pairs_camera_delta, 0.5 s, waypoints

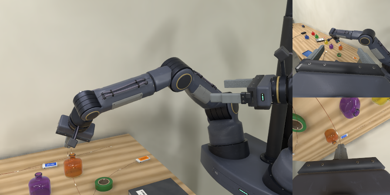R -265 157 1099, -42 60 68, -91 -30 -29, 0. L 193 -18 819, -87 0 50, 48 -31 82, 110. Base. Camera 654, 0 -95 -31

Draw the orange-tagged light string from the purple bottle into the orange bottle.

R: position x=+0 y=+28 z=+9 rotation rx=-5.2 ry=+0.6 rz=-0.6 | L: rotation rx=-0.1 ry=+0.0 rz=+0.0
